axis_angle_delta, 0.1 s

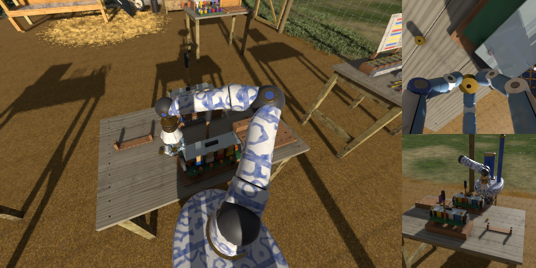R 445 87 175, 1 1 -100, -97 -23 -1, 20, tips 0 -18 146, 16 9 146, -15 10 146. Base. Camera 12 123 785, 60 -23 -77, -36 -93 0

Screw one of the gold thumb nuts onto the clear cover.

position: 0.3 -3.3 1.0; rotation: -0.07 0.02 1.00 7.3; gripper: 0.5; thumb: 0.0 1.3 -0.6; index: -1.6 -0.9 -0.9; middle: 1.4 -1.0 -0.8
base: 0.0 0.0 0.0
